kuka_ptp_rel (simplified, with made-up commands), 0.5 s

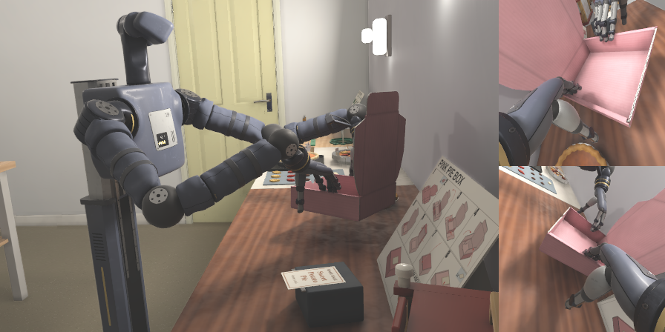R joints 54 26 -45 89 74 -69 -23, 581 -36 941, 4 17 -98, 39 90 17, 96, tips 15 -12 123, 21 106 124, 4 106 125, -12 107 121, -28 105 102. L joints 61 26 -27 54 75 -89 -47, 658 234 933, -13 -12 -98, -50 86 -4, 96, tips 15 11 123, 21 -105 125, 4 -105 125, -8 -104 122, -28 -103 103. Torso joints 675. Base. Camera 873 -1203 1298, -36 91 -21, 93 36 -7

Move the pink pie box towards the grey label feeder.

R: GRIP(88.3)
L: PTP_REL {A1 -0.09, A2 0.07, A3 0.03, A4 0.24, A5 0.02, A6 -0.05, A7 0.13}
L: SET_ring({ring_x -0.1, ring_y -1.5, ring_z -0.8})
